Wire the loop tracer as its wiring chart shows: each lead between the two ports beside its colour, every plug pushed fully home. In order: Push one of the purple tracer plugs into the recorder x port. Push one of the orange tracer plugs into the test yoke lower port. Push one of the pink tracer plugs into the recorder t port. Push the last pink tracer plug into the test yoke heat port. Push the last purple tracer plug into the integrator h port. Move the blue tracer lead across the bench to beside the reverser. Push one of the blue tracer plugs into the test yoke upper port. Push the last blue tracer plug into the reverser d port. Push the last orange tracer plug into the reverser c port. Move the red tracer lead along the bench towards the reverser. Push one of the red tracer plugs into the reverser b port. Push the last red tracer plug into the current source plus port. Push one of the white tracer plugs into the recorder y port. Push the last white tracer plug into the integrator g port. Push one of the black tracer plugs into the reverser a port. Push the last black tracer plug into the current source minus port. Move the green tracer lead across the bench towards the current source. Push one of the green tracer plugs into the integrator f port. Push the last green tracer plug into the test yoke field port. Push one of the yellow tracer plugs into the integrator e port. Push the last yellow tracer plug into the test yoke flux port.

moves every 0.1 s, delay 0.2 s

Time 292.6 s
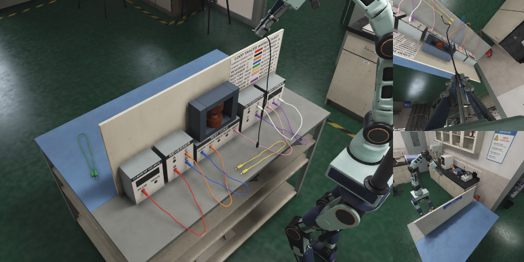C545 R557641511446584500500500400011e658640489

B501514500
B501517500
B501520500
B501523500
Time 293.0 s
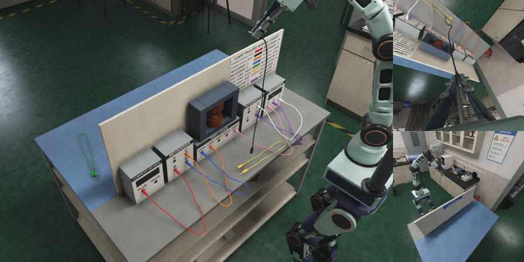C545 R553641508446584500500500400011e654640486

B501525500
B501527500
B502530499
B502532499
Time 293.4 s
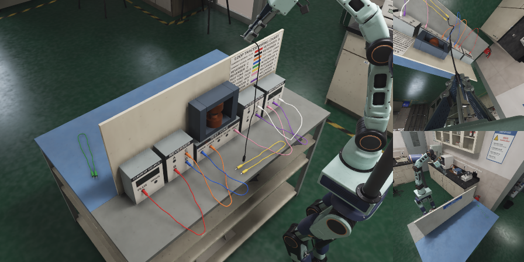C545 R545641501446584500500500400011e647640480

B502533500
B502536500
B502536500
B502538500
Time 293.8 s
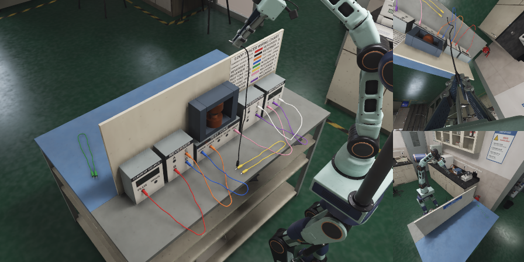C545 R535641492446584500500500400011e637640471

B502538500
B502539500
B502539500
B502539500
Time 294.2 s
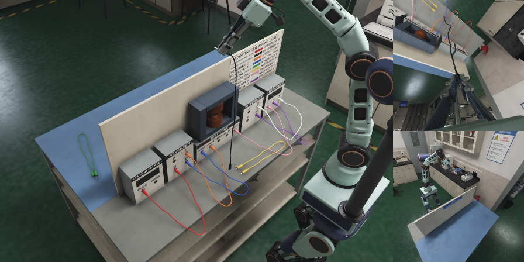C545 R522641481446584500500500400011e624640460

B502539499
B502539499
B502538500
B502537500
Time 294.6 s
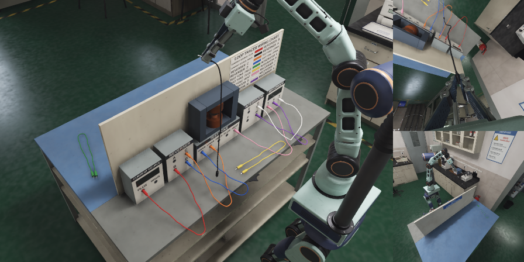C545 R509641470446584500499500400011e611640449

B502536500
B502535500
B502533500
B502532500
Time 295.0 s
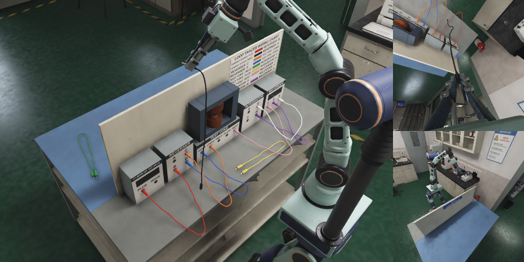C545 R497641460446584500499500400011e599640438

B502530500
B501527500
B501524499
B501522499
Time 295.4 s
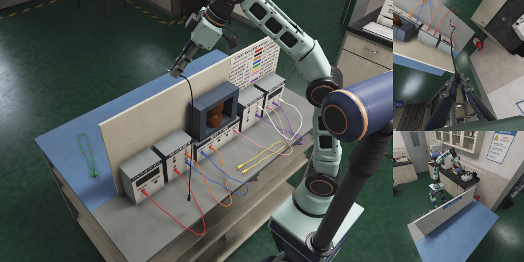C545 R486641451446584500499500400011e588640430

B501520500
B501517500
B501513500
B501510500
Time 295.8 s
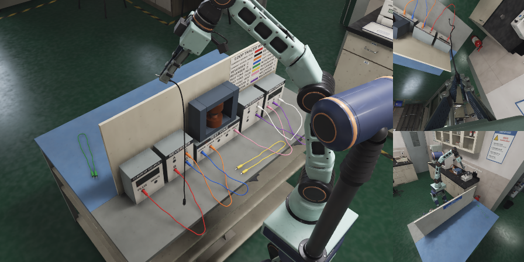C545 R479641445446584500499500400011e581640423

B500507500
B500504500
hold
hold
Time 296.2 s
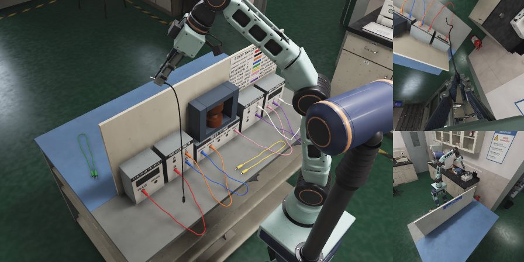C545 R476641443446584500499500400011e577640420

hold
hold
hold
hold
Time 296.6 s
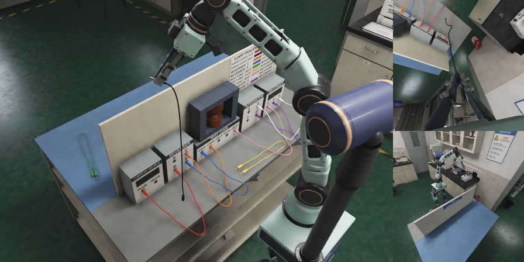C545 R477641443446584500499500400011e577640420

hold
hold
hold
hold
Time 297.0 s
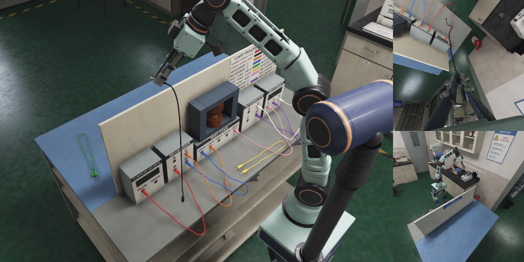C545 R477641443446584500499500400011e577640420

hold
hold
hold
R494507508500501499500
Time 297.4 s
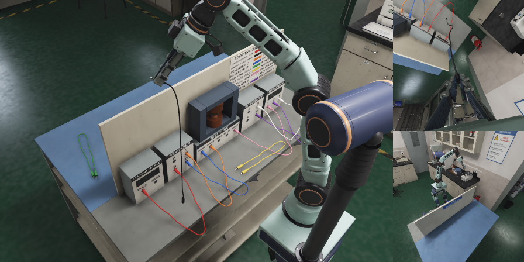C545 R477641443446584500499500400011e577640420

R488516517500503497500
R482528524500505494500
R481536525500507492500
R486545518499510490500
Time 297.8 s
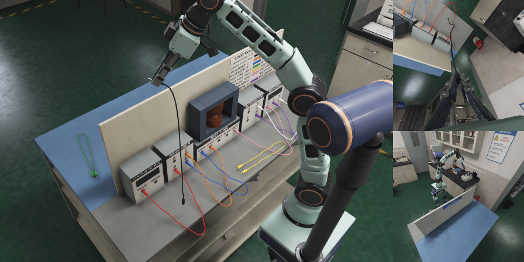C545 R473646448449586502496500400011e574641421

R494551510499511489500
R503554500498512488500
R511552493498511488500
R517552490498511489500
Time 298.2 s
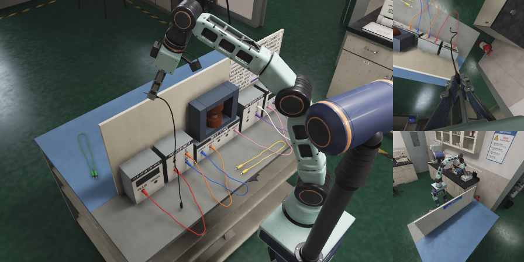C545 R468667454463593507482500402011e567643424

R521551488497511489500
R524550489496510490500
R525551491496510490500
R526550495496509491500
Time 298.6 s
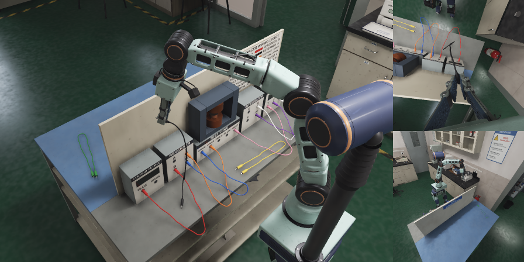C545 R476689450480598508465500406011e571642420

R527550499496509492500
R527551504496509493500
R526551508497509495500
R522552512498509497500
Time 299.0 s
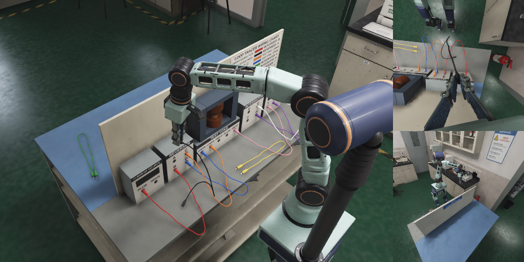C545 R487712448493600504453500412011e576640419

R519553515499509499500
R513553518501509500500
R507553519502509502500
R501553521503509503500
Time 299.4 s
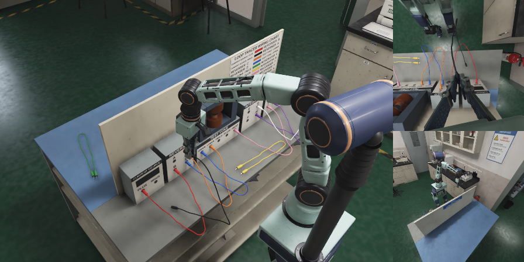C545 R497735454497600502441500419011e576640420

R497553522503509504500
R493553523503508504500
R490552524504507504500
R487550526503505503500
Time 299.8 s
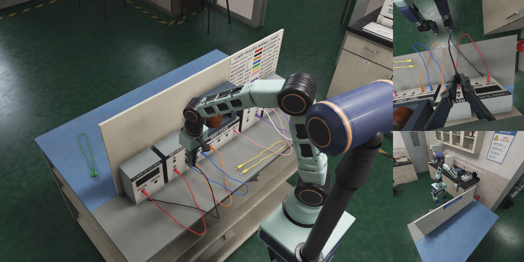C545 R497759463494600506431500428011e569643424

R485544525502503502500
R483537524502502502500
R483528522
R485518518
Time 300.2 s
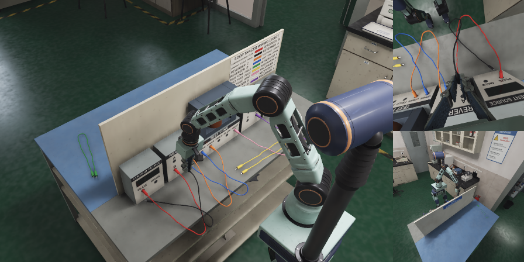C545 R491780474492599509426500433011e555651432

R487512514
R492505508
hold
hold
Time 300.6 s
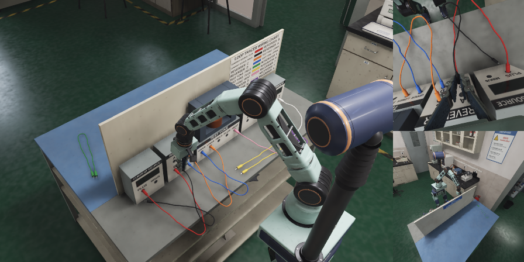C545 R485787481491599510426500433011e546658438

hold
R498500504
R496499508
R495499510
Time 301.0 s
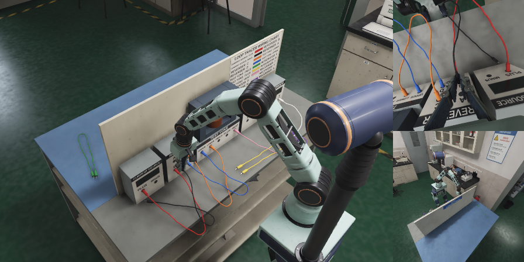C545 R485787481490599511426500433011e546658439

R495500509
R494500508
R493500508
R493500508
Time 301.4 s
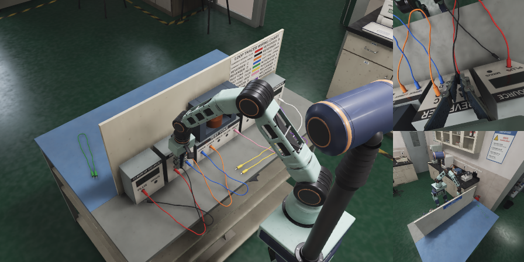C545 R483787485491599510426500433011e545660441

R493500508
R492500509
R492500509
R491500510
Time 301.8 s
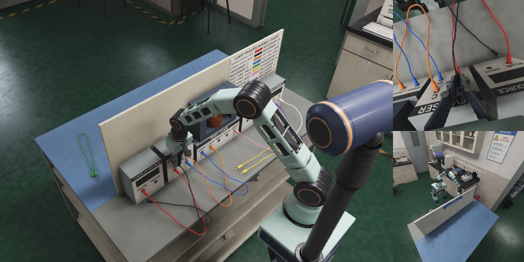C545 R481787488491599510426500433011e543662442

R491500510
hold
hold
R496501505
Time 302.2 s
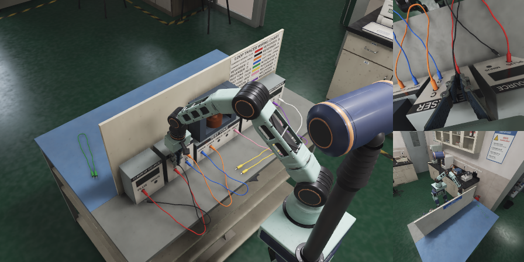C545 R480787489492599509426500433011e542664444

R499501501
R501501500
R502500498
hold
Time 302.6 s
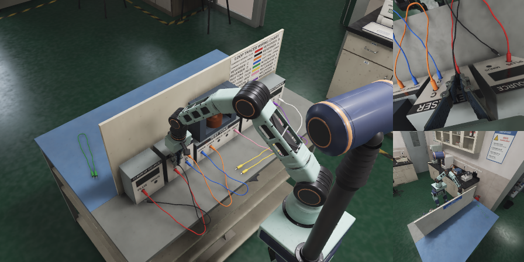C545 R480787489491599510426500433011e543663443

hold
R502500499500500500514
R502500498500500500513
hold
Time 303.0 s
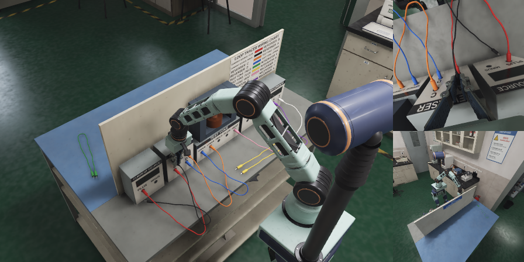C545 R480787489490599511426500433011e543662443

hold
R500498500500500499491
R501487497
R503478491500499500500
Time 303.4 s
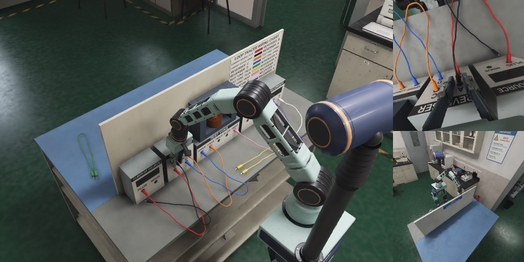C545 R480787488490599511426500433025e543662442

R502483477499492500500
R498496463499485499500
R491513461499480498500
R485524462498476497500
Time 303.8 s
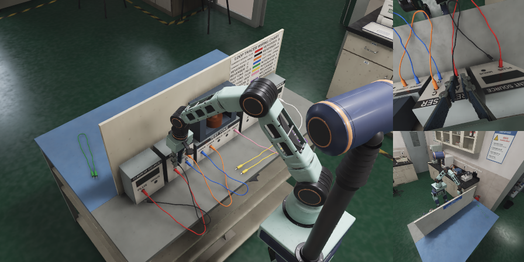C545 R481780481490599509431500427016e547658439

R484530466498476497500
R484530467498477498500
R486528471499479498500
R488525476499482499500
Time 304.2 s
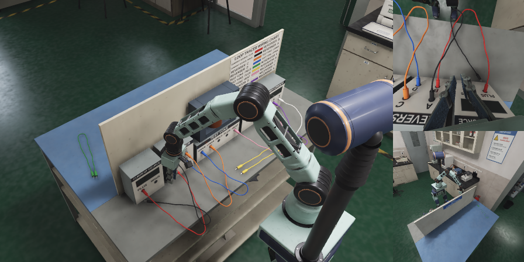C545 R475791466492600504459500409016e542661438

R492524484499489500500
R496522491500494500500
R499513497
R500504500
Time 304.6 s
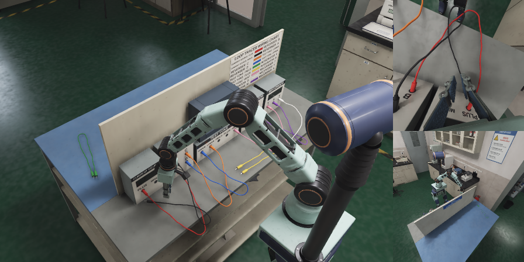C545 R471802457493600501481500402016e535668439

hold
hold
R500505500
R500510500500501500500
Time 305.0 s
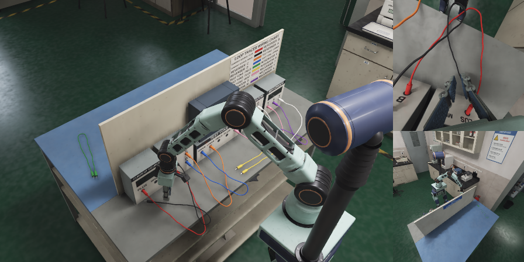C545 R471804456493600502482500402016e533670439

R499515500
R499517500
R500517500
R500514500
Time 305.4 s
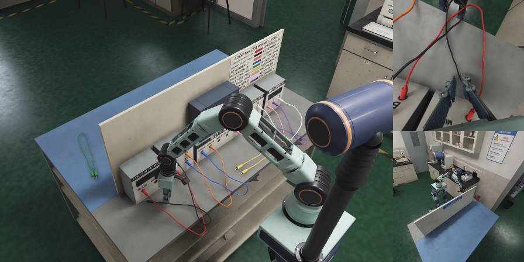C545 R470808456493600502481500402016e532672440

R499510500
R500508500
R500504500
R500501500
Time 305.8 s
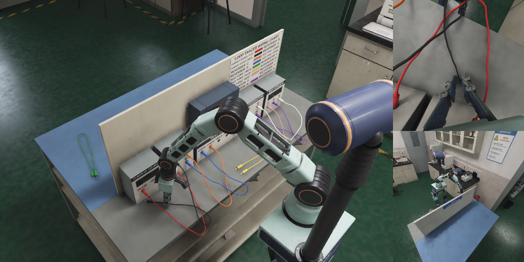C545 R470814456493600502481500402016e529676441

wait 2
R500501500
R500503500
R500504500
R500505500
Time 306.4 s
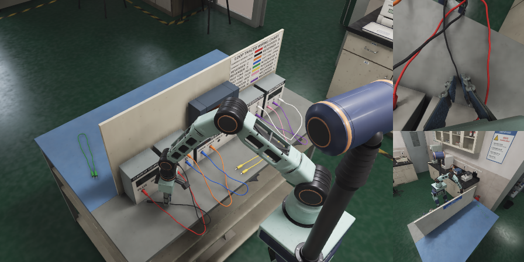C545 R470815456493600502481500402016e528677441

R500505500
R500500500
hold
hold
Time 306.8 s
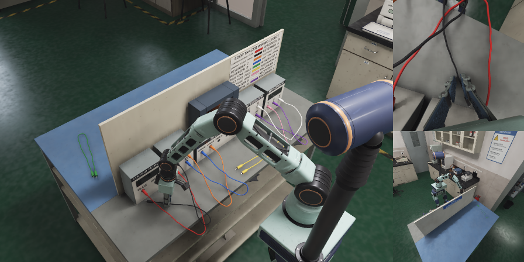C545 R470816456493600502481500402016e528678441

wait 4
R501501500
hold
hold
R500501500500500500484
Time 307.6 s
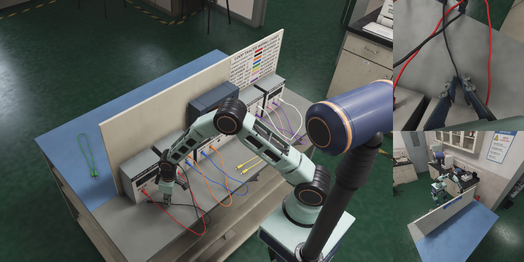C545 R470816456493600502481500402016e528678441

hold
hold
hold
hold
hold
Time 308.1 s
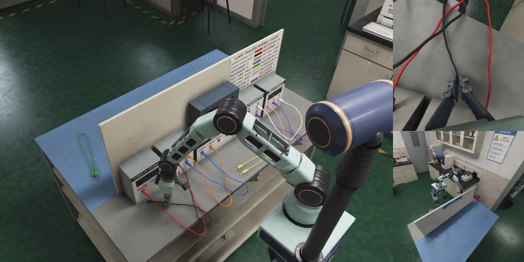C545 R470817456493600502481500402004e528678441

hold
hold
R504497499500502500500
R509494497500504500500
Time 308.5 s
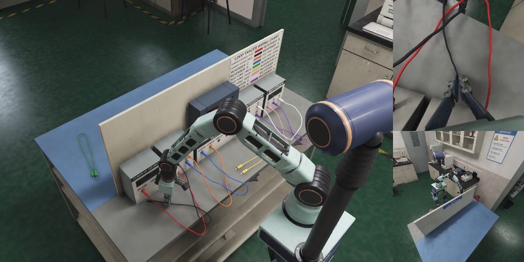C545 R470817456493600502481500402003e528678441

R515493494500505500500
R520495492500507499500
R523498490499508499500
R524499490499508500500
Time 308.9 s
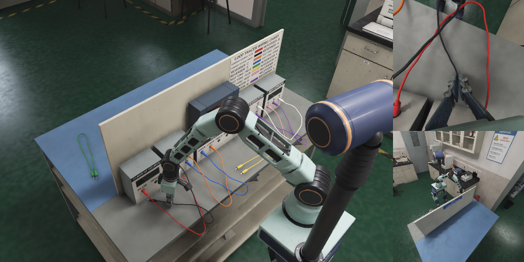C545 R474815455493600502477500403003e530675439

R521500492500507500500
R518501493500506499500
R513503494500505499500
R510505496500504499500
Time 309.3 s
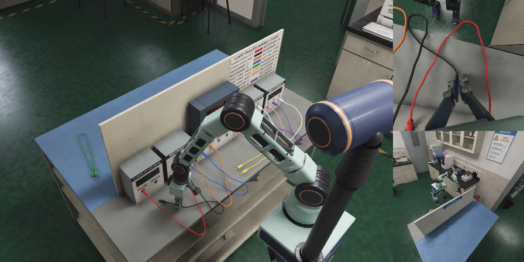C545 R483814451493600502466500406003e533669436

R505504498
hold
hold
hold
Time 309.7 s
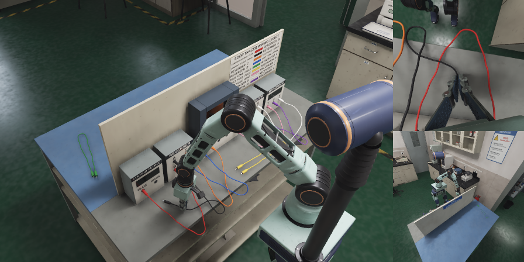C545 R488816449494600503460500408003e533669434

R500500500500500501521
hold
hold
hold
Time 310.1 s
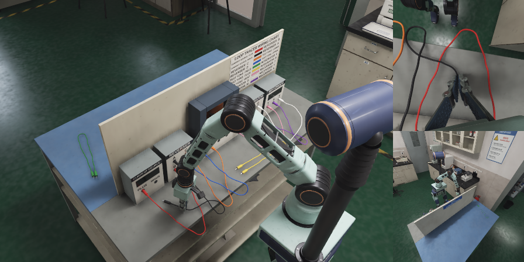C545 R488816449494600503460500408005e533669435

hold
hold
R500494500
R500483500
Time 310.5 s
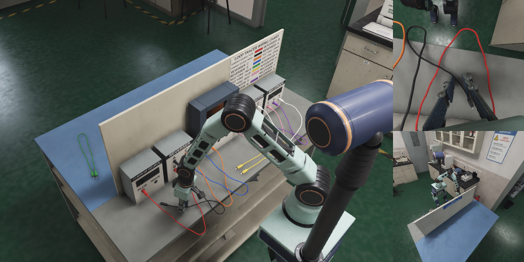C545 R488816449493600503460500408024e533669435

R500470500
R499461500
R489464504500501501500
R473478510502503504500
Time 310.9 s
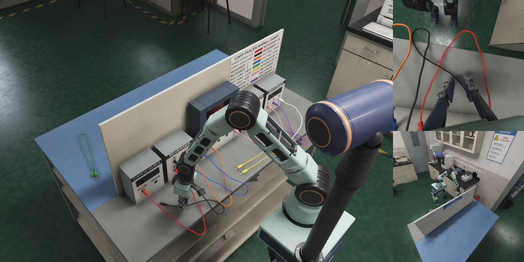C545 R488809449493600503460500408024e537664433

R463493514503504506500
R463502514503504506500
R473509511502503505500
R485515506
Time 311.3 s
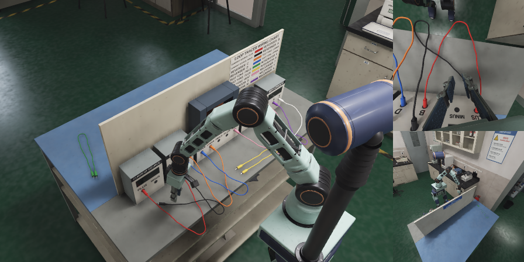C545 R478798453488599506457500410024e540661432

R494514502501500502500
R499507500
hold
R500500500
